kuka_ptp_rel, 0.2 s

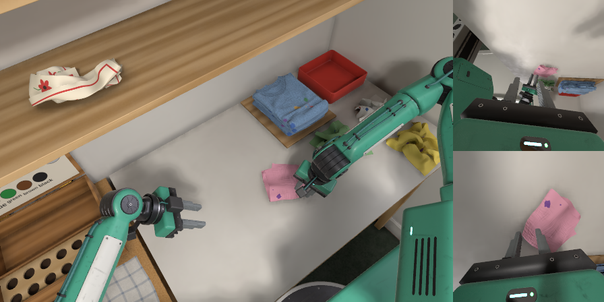R joints 108 43 -114 135 78 -67 161, 439 -134 34, 22 10 -97, 90 37 24, 30. L joints 105 65 -95 112 138 -74 -64, 478 208 194, -21 -67 -71, 95 -30 0, 38. Torso joints 475. Base. Camera 134 279 938, 52 -26 -81, -53 -84 -7

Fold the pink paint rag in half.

R: PTP_REL {A1 1.64, A2 -0.38, A3 1.72, A4 -1.47, A5 5.84, A6 -1.75, A7 -2.60}
